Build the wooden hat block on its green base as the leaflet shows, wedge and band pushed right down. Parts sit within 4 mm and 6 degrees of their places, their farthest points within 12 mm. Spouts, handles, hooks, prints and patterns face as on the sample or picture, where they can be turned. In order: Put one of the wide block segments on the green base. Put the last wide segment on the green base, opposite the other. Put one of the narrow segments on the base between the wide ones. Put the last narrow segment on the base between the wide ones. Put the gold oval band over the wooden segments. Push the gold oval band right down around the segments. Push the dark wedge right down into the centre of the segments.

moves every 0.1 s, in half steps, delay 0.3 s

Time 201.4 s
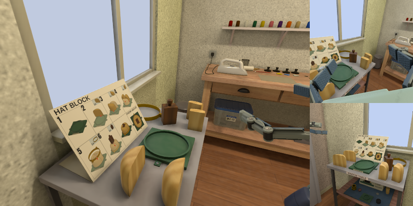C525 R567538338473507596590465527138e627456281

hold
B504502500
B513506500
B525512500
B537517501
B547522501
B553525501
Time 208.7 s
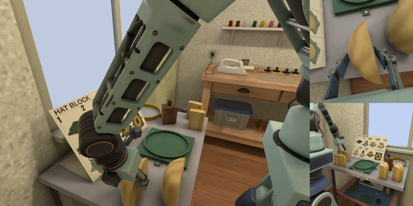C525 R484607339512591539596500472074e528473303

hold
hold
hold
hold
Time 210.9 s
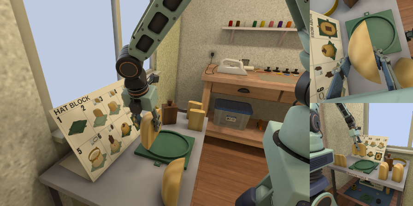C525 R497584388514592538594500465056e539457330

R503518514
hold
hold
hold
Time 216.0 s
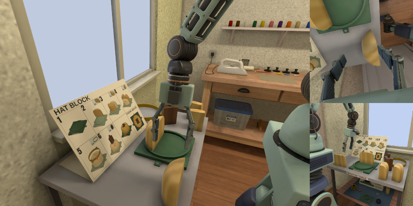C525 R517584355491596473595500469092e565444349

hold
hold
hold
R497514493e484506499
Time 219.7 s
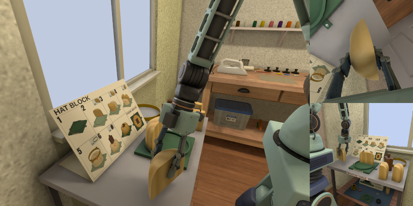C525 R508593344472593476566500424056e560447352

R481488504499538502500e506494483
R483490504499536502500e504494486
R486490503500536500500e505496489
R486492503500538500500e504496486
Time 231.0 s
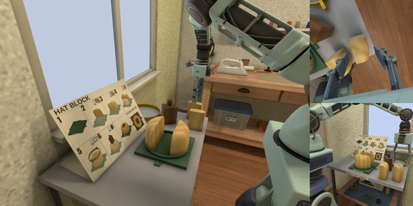C525 R560588460500600500552500586074e536484382

R498548499499500502500e493528512
R498558499499502502500
R500558500
R500550500
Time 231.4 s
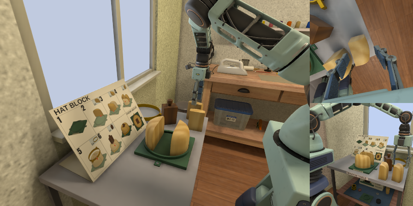C525 R560594459500600500552500586074e535487384

R498540499
R500528500
R500514500
hold
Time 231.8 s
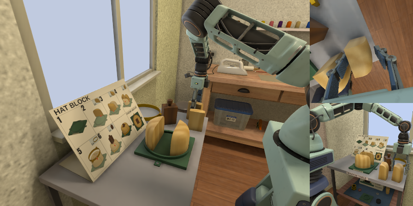C525 R560604459500600499552501585074e535492386

hold
R500500500500500500473
hold
hold
hold
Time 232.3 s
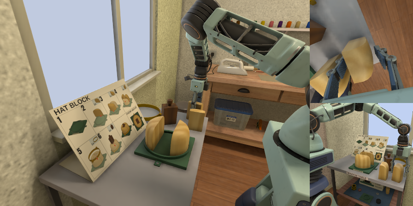C525 R560607459500600500552500585074e535494388

hold
hold
hold
hold
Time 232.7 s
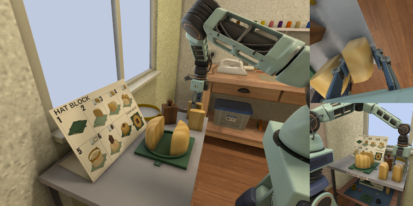C525 R560607459500600500552501585057e535494388

R500480500
R500460500500496500500
R500442500500484500500
R500438500500474500500
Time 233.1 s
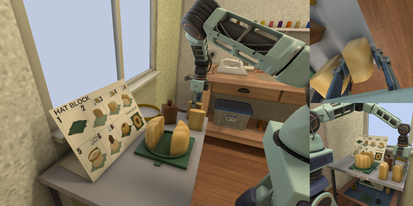C525 R560607459500600499552501585056e535493387

R500442500500468500500
R500450500500464500500e507472488
R498454499500462500500
R496454495500462500500
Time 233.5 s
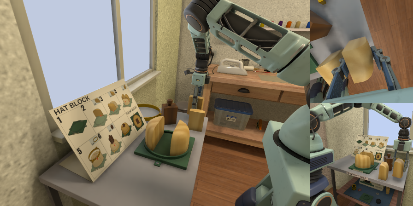C525 R560595459500600500540500592056e537486384

R494456491500462500500
R492458486500462500500
R488462481500462500500
R484464476498462499500
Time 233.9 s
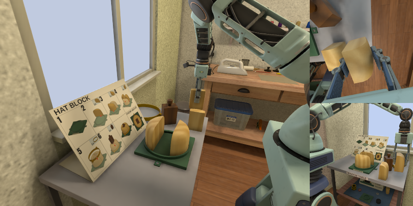C525 R560585459500600500513500599056e539479381

R480470471498462499500
R478476467500462500500
R477482465500462500500
R477486465500462500500
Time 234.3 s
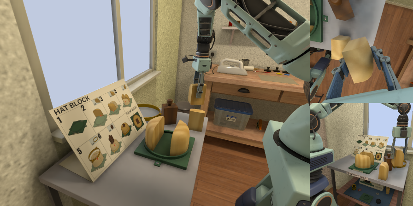C525 R557577454500600500483500599056e540472375

R476488464500462500500e501478468
R476486464498464499500
R476486464498462499500
R477486465499462502500
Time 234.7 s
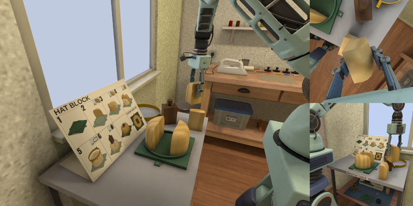C525 R553574448500600500459500591056e541466369

R477488465499462502500
R476488464500462500500
R476486464498462499500
R477486462498462499500
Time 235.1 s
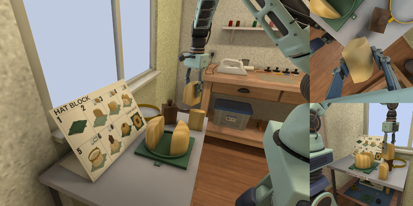C525 R547571439500600500432500573056e544460360

R478488463500464500500
R476488464500462500500
R476486464499462502500
R476486464499462502500
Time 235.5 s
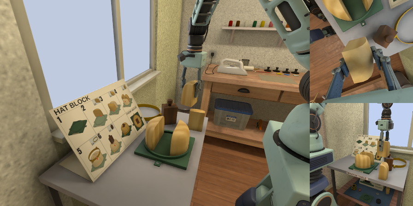C525 R542569431501600500414501551056e547455354

R476486464500462500500
R477488465498462499500
R476488464498462499500
R477488465500464500500
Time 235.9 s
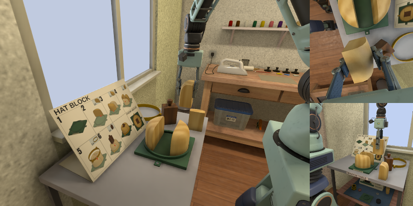C525 R536566423500600500403500524056e552450348

R476486464500464500500
R476486464500462500500
R476486464500462500500e517490480
R477486462499462502500e517490480
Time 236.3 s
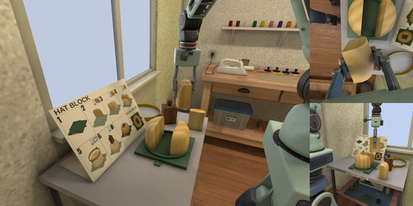C525 R532564416501600500400501499056e555448345

R478488463497462501500e518490486
R477488465500462500500
R476488466500462500500
R476486464500462500500
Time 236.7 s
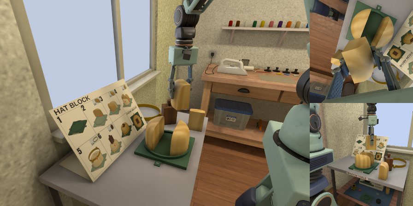C525 R527561408501600500405501470056e559445341

R476486464500464500500
R476488464500464500500
R478488463498462499500
R477490462497462501500
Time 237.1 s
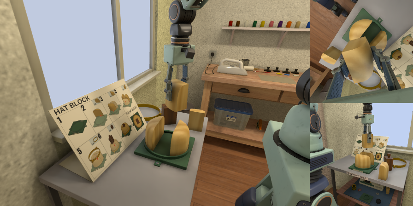C525 R521559399501600501419501441056e565443337

R476494464499462502500
R477502465500462500500
R478514467500466500500
R482526472500472500500
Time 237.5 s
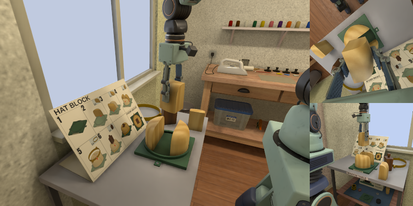C525 R516557391500600500439500421056e567442336

R489534484500480500500
R494536491500488500500
R499524497
hold
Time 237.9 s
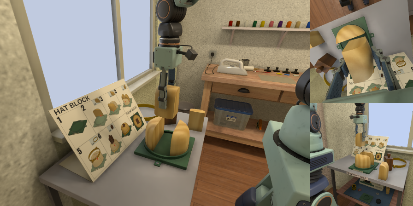C525 R511561384501600500460501408056e565443335

R500498500
hold
hold
hold
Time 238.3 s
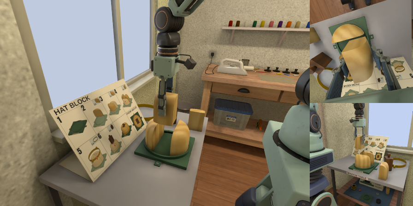C525 R511565384501600500463501407056e563443336

R500514500
R499532502
R499542502
R499542502
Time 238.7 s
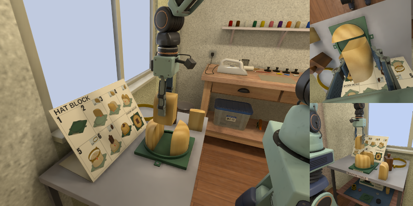C525 R511566384501600500463501407056e562444336

R501534503502500501500
R500526500
R501532498
R500544500
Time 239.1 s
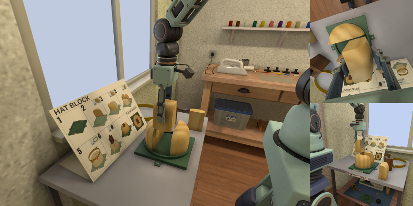C525 R511575384501600500463501407056e556447337

R500552500e462522507
R500554500
R500552500
R500552500
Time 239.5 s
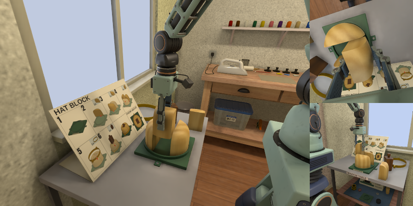C525 R511583384501600501463501407056e549450339

R500552500
R500548500
R500536500
R501524498
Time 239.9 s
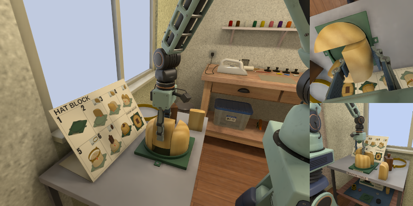C525 R511596384501600501463501407056e542456343

R499510497
hold
R500500500
hold
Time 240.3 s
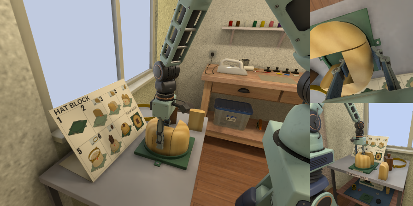C525 R511603384501600501463501407056e539459346

R500502500500500500517
hold
hold
hold
R500496500
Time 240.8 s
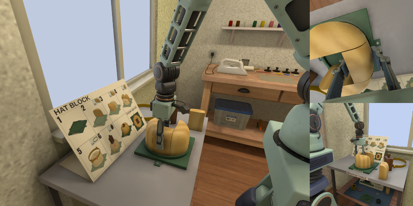C525 R511603384501600501463501407062e538459346

R500480500
R500460500
R501436498
R501420498
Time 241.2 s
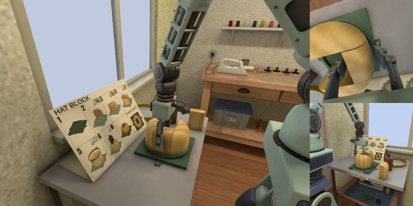C525 R511602384501600501463501407073e540458345

R501430498
R498450499
R497474501
hold
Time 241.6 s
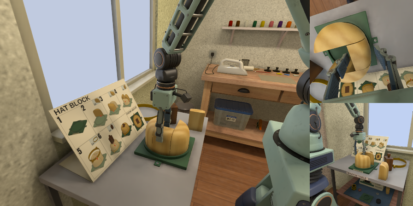C525 R511590384500600501463501407073e547452341

R502500501
hold
R502498501500500500519
R507486507
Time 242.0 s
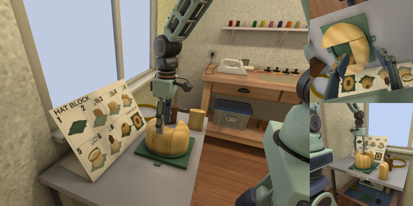C525 R510583384500600501463501407073e551449339

R520472517501498503500
R545472537504498509500
R566480557506498513500
R578492568506498513500
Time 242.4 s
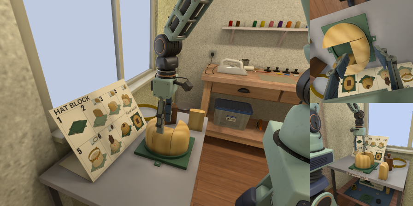C525 R512581385500600501463501407085e554447339

R581500570505498515500
R580504569505498515500
R580506569506496513500e532498536
R580508569506496513500
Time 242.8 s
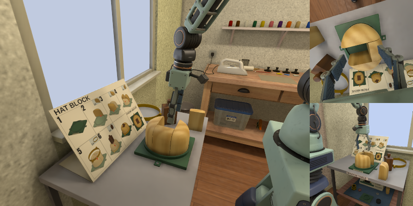C525 R524578395492600504465501406092e563444343

R579510570506498513500
R580510571508498514500
R577514569508496514500
R576520571505496515500
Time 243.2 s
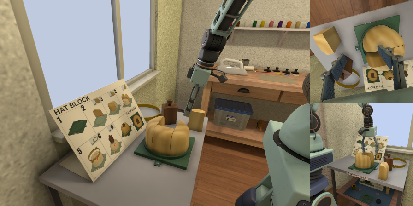C525 R543579412479597507467500406092e573443355

R566528567504498512500
R544534551504498509500
R520534529
R506520513
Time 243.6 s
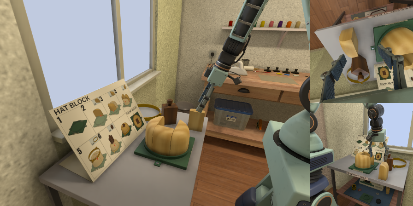C525 R560583428468594510469500405092e580448370

R500506504503500499500
hold
hold
hold
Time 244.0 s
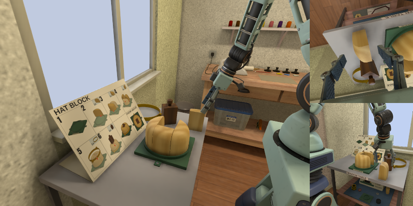C525 R564588434465593511470500405092e581451376

hold
hold
R498500499
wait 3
R494514501
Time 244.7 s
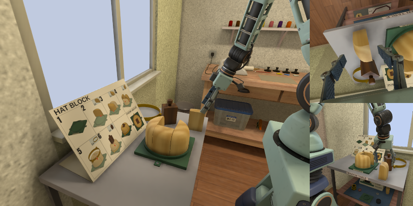C525 R563588434465593512470500405092e581451376

R489528503e488516523
R485544505e486526534
R481552507499502502500
R480552506
R482546506500500500481
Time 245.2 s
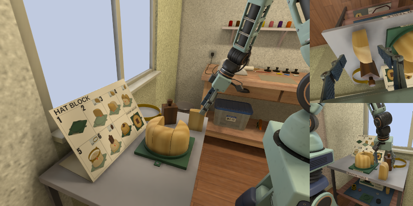C525 R562591434465593511470500405092e579453378

R486534503
R491524504
R496514502
hold
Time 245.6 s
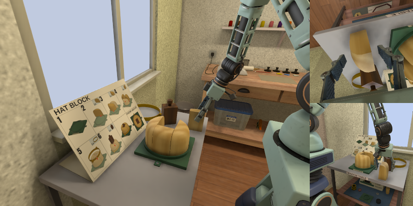C525 R558603435464593511469499405088e577461388

hold
R500498500500500500474
hold
hold
